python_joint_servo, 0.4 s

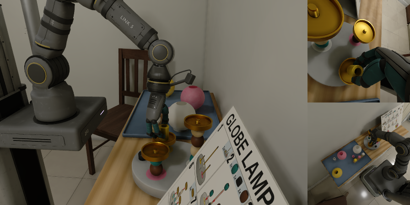R joints 6 19 -5 112 -12 54 121, 433 -90 93, 25 34 -91, -50 -75 -42, 22, tips 6 22 103, 21 56 105, 3 58 105. Torso joints 506. Base. Camera 479 -659 410, -12 92 -38, 99 12 -3
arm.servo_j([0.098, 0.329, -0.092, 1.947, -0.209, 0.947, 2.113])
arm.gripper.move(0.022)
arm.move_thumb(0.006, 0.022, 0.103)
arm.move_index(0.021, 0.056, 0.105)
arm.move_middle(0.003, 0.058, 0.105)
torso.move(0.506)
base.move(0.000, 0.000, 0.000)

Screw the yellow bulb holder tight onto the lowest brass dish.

arm.servo_j([0.106, 0.338, -0.099, 1.930, -0.165, 0.974, 2.159])
arm.gripper.move(0.005)
arm.move_thumb(0.023, 0.052, 0.090)
arm.move_index(0.017, 0.035, 0.097)
arm.move_middle(0.004, 0.044, 0.100)
